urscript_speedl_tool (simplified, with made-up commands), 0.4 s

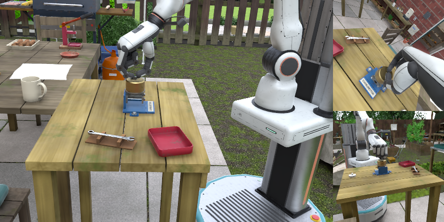R -88 368 1098, 0 100 1, -90 0 -43, 0, tips 24 53 154, 26 79 158, 9 64 89, -14 60 79, -31 59 72. Base. Camera 477, 2 40 91, 100 -6 0

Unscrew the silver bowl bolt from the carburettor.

speedl(in_tool([0.002, 0.004, 0.000, -0.01, 0.01, -0.81]), a=5)
rq_move(255)
set_thumb([0.000, 0.000, 0.000])
set_index([0.000, 0.000, 0.000])
set_middle([0.000, 0.000, 0.000])
set_ring([0.000, 0.000, 0.000])
set_little([0.000, 0.000, 0.000])
set_base([0.000, 0.000, 0.000])
